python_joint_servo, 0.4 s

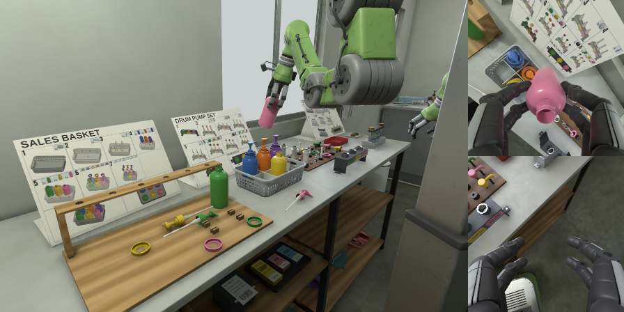R joints 44 -15 37 99 153 118 -154, 435 -459 1021, 45 -12 -88, -26 -97 0, 64, tips 19 -40 146, 18 40 146, -18 40 146, -18 -40 146. L joints -6 -17 85 63 102 153 -77, 525 205 1162, 27 19 -94, 95 -22 23, 43, tips 19 30 146, 18 -30 146, -18 -30 146, -18 30 146. Torso joints 835. Base. Camera -435 588 1276, 93 -22 -31, -23 -97 0
right.servo_j([0.767, -0.266, 0.647, 1.734, 2.678, 2.061, -2.694])
right.gripper.move(0.064)
right.move_thumb(0.019, -0.040, 0.146)
right.move_index(0.018, 0.040, 0.146)
right.move_middle(-0.018, 0.040, 0.146)
right.move_ring(-0.018, -0.040, 0.146)
left.servo_j([-0.104, -0.295, 1.476, 1.094, 1.785, 2.663, -1.339])
left.gripper.move(0.043)
left.move_thumb(0.019, 0.030, 0.146)
left.move_index(0.018, -0.030, 0.146)
left.move_middle(-0.018, -0.030, 0.146)
left.move_ring(-0.018, 0.030, 0.146)
torso.move(0.835)
base.move(0.000, 0.000, 0.000)

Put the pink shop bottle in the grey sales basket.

right.servo_j([0.764, -0.264, 0.646, 1.732, 2.677, 2.060, -2.692])
right.gripper.move(0.065)
right.move_middle(-0.018, 0.041, 0.146)
right.move_ring(-0.018, -0.041, 0.146)
left.servo_j([-0.215, -0.332, 1.471, 1.018, 1.787, 2.785, -1.303])
left.gripper.move(0.029)
left.move_thumb(0.019, 0.014, 0.142)
left.move_index(0.018, -0.009, 0.140)
left.move_middle(-0.018, -0.008, 0.140)
left.move_ring(-0.018, 0.008, 0.140)
